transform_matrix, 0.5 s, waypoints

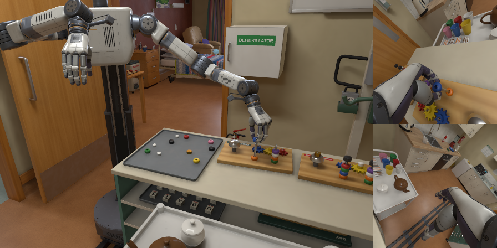R 624 21 447, 0 0 -100, 100 0 0, 96, tips 15 -12 123, 21 106 124, 4 106 125, -13 107 122, -28 104 102. L 525 660 128, 0 -1 -100, -96 -30 0, 22, tips 15 -27 124, 24 -64 126, 6 -65 126, -10 -43 56, -22 -41 51. Base. Camera 1531 250 640, -92 10 -39, 11 99 -2
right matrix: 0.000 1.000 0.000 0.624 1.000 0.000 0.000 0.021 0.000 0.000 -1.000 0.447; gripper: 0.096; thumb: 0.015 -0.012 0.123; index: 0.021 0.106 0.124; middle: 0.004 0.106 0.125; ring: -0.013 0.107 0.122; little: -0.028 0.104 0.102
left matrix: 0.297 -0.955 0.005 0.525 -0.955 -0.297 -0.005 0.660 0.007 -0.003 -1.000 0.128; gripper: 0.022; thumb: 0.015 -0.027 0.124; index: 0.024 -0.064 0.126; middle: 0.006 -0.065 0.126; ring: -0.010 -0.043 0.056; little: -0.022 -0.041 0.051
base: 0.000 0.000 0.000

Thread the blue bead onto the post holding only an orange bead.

right matrix: -0.001 1.000 0.000 0.625 1.000 0.001 0.000 0.020 0.000 0.000 -1.000 0.447
left matrix: 0.292 -0.956 0.005 0.525 -0.956 -0.292 -0.004 0.660 0.005 -0.004 -1.000 0.120; gripper: 0.007; thumb: 0.016 -0.036 0.122; index: 0.023 -0.059 0.125; middle: 0.006 -0.060 0.124; ring: -0.010 -0.043 0.055; little: -0.021 -0.041 0.051
